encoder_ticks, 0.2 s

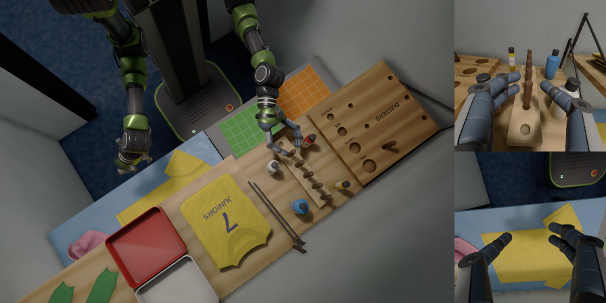R joints 28 -17 114 145 78 63, 320 -420 202, 0 0 -100, 0 100 0, 60, tips 0 -39 145, 12 38 146, -12 38 146. L joints -19 -7 112 41 -32 57, 616 44 421, 98 1 -21, 1 -100 0, 32, tips 0 25 145, 12 -24 146, -12 -24 146. Torso joints 769. Base. Camera 664 -231 1376, -16 10 -98, 57 82 0
2368,1856,3343,3693,2938,2769,60,0,-39,145,12,38,146,-12,38,146,1832,1972,3323,2520,1681,2700,32,0,25,145,12,-24,146,-12,-24,146,769,0,0,2048

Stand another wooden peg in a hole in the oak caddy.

2368,1856,3344,3693,2937,2769,60,0,-39,145,12,37,147,-12,37,147,1839,1978,3271,2589,1708,2624,32,0,25,145,12,-23,147,-12,-24,146,769,0,0,2048
